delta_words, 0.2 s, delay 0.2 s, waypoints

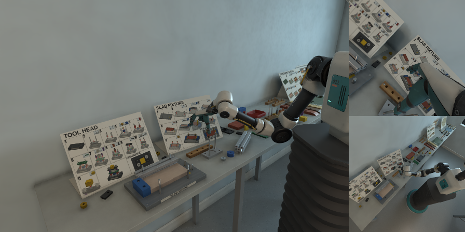R 118 481 1101, -11 99 12, -75 -16 64, 96, tips 15 -12 123, 24 105 124, 6 106 126, -10 40 66, -21 39 60. Base. Camera 664, -1 35 94, 100 4 0

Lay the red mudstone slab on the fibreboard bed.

R right 1 down 1 away 3 tipaway 0t500500501i500500500m500500500r500500500l500500500 B472446378
